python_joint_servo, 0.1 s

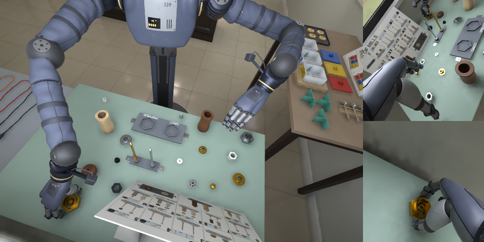R joints 79 23 -111 46 60 -48 75, 741 -283 23, 0 0 -100, 87 -49 0, 60, tips 15 11 125, 24 86 126, 6 85 125, -10 40 66, -21 39 59. L joints 44 75 -40 114 93 -63 -18, 471 297 196, 0 0 -100, -64 77 0, 96, tips 15 12 123, 21 -106 124, 4 -106 125, -13 -107 122, -28 -104 102. Torso joints 770. Base. Camera 847 41 711, -55 8 -83, 1 100 9
right.servo_j([1.383, 0.401, -1.933, 0.809, 1.051, -0.841, 1.317])
right.gripper.move(0.060)
right.move_thumb(0.015, 0.011, 0.125)
right.move_index(0.024, 0.086, 0.126)
right.move_middle(0.006, 0.085, 0.125)
right.move_ring(-0.010, 0.040, 0.066)
right.move_little(-0.021, 0.039, 0.059)
left.servo_j([0.762, 1.308, -0.705, 1.992, 1.618, -1.099, -0.316])
left.gripper.move(0.096)
left.move_thumb(0.015, 0.012, 0.123)
left.move_index(0.021, -0.106, 0.124)
left.move_middle(0.004, -0.106, 0.125)
left.move_ring(-0.013, -0.107, 0.122)
left.move_little(-0.028, -0.104, 0.102)
torso.move(0.770)
base.move(0.000, 0.000, 0.000)

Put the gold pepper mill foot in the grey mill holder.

right.servo_j([1.380, 0.398, -1.932, 0.803, 1.050, -0.838, 1.316])
right.gripper.move(0.057)
right.move_thumb(0.015, 0.008, 0.125)
right.move_index(0.024, 0.087, 0.126)
right.move_middle(0.006, 0.086, 0.125)
right.move_ring(-0.010, 0.040, 0.067)
right.move_little(-0.021, 0.039, 0.060)
